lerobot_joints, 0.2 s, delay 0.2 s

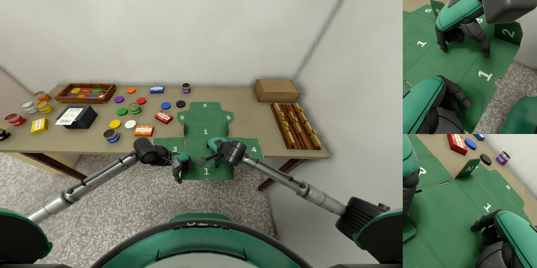R joints 22 36 -55 116 9 -65 44, 403 -51 794, 2 1 -100, 94 34 3, 65, tips 18 -9 123, 15 98 126, 6 44 75, -10 40 66, -21 39 60. L joints 14 45 -44 123 47 -68 25, 301 66 807, -39 -13 -91, -79 56 26, 29, tips 15 -16 125, 15 -77 125, 6 -44 75, -10 -40 67, -21 -39 59. Torso joints 298. Base. Head 0 49. Camera 107 0 1345, 60 0 -80, 0 -100 0
{"right_j1.pos": 21.6, "right_j2.pos": 36.4, "right_j3.pos": -55.2, "right_j4.pos": 116.1, "right_j5.pos": 9.2, "right_j6.pos": -65.0, "right_j7.pos": 43.9, "right_grip.pos": 68, "right_thumb_x.pos": 17.6, "right_thumb_y.pos": -9.0, "right_thumb_z.pos": 122.6, "right_index_x.pos": 15.4, "right_index_y.pos": 97.9, "right_index_z.pos": 125.6, "right_middle_x.pos": 6.2, "right_middle_y.pos": 43.6, "right_middle_z.pos": 74.6, "right_ring_x.pos": -10.1, "right_ring_y.pos": 40.0, "right_ring_z.pos": 66.3, "right_little_x.pos": -21.3, "right_little_y.pos": 39.2, "right_little_z.pos": 59.7, "left_j1.pos": 14.2, "left_j2.pos": 45.0, "left_j3.pos": -44.0, "left_j4.pos": 122.7, "left_j5.pos": 47.4, "left_j6.pos": -67.8, "left_j7.pos": 25.0, "left_grip.pos": 30, "left_thumb_x.pos": 14.6, "left_thumb_y.pos": -16.3, "left_thumb_z.pos": 124.7, "left_index_x.pos": 15.0, "left_index_y.pos": -76.8, "left_index_z.pos": 125.0, "left_middle_x.pos": 6.3, "left_middle_y.pos": -43.7, "left_middle_z.pos": 74.5, "left_ring_x.pos": -9.8, "left_ring_y.pos": -40.1, "left_ring_z.pos": 66.6, "left_little_x.pos": -21.0, "left_little_y.pos": -39.0, "left_little_z.pos": 59.4, "t1.pos": 297.8, "forward.pos": 0.0, "left.pos": 0.0, "turn_left.pos": 0.0, "pan.pos": 0.0, "tilt.pos": 48.9}

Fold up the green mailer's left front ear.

{"right_j1.pos": 21.8, "right_j2.pos": 36.1, "right_j3.pos": -55.4, "right_j4.pos": 115.0, "right_j5.pos": 10.2, "right_j6.pos": -65.4, "right_j7.pos": 43.4, "right_grip.pos": 64, "right_thumb_x.pos": 18.1, "right_thumb_y.pos": -8.2, "right_thumb_z.pos": 122.7, "right_index_x.pos": 16.4, "right_index_y.pos": 92.9, "right_index_z.pos": 126.7, "right_middle_x.pos": 6.2, "right_middle_y.pos": 43.7, "right_middle_z.pos": 74.7, "right_ring_x.pos": -10.2, "right_ring_y.pos": 40.0, "right_ring_z.pos": 66.4, "right_little_x.pos": -20.6, "right_little_y.pos": 39.2, "right_little_z.pos": 59.7, "left_j1.pos": 14.3, "left_j2.pos": 44.9, "left_j3.pos": -44.0, "left_j4.pos": 122.6, "left_j5.pos": 47.5, "left_j6.pos": -67.9, "left_j7.pos": 24.9, "left_grip.pos": 30, "left_thumb_x.pos": 14.8, "left_thumb_y.pos": -17.1, "left_thumb_z.pos": 124.4, "left_index_x.pos": 15.0, "left_index_y.pos": -77.8, "left_index_z.pos": 126.0, "left_middle_x.pos": 6.2, "left_middle_y.pos": -43.7, "left_middle_z.pos": 74.8, "left_ring_x.pos": -9.8, "left_ring_y.pos": -40.2, "left_ring_z.pos": 66.9, "left_little_x.pos": -20.7, "left_little_y.pos": -39.0, "left_little_z.pos": 59.3, "t1.pos": 297.5, "forward.pos": 0.0, "left.pos": 0.0, "turn_left.pos": 0.0, "pan.pos": -0.2, "tilt.pos": 48.9}
